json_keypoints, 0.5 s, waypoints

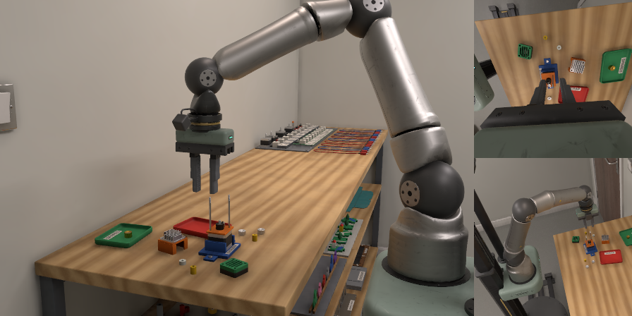R 475 90 152, 1 0 -100, 100 -1 1, 28. Camera 59 998 414, 35 -92 -20, -93 -36 0
{"arm": {"points": [473.9, 90.5, 271.8, 451.2, 90.5, 151.6, 498.8, 90.0, 152.1]}}

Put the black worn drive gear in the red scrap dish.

{"arm": {"points": [458.9, 54.6, 243.0, 435.1, 56.7, 123.0, 482.5, 52.0, 123.0]}}
